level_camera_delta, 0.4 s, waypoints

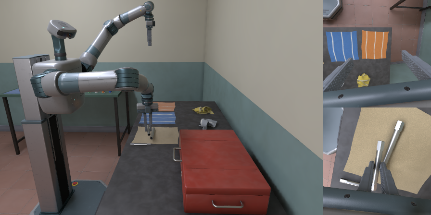R -90 565 1276, 0 100 -1, 99 0 13, 17. L -98 57 1826, -2 98 21, -10 -21 97, 128. Base. Camera 625, 0 31 95, 100 1 0

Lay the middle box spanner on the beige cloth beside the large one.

R493522551501521499483 L500500500500500500500 B500500500
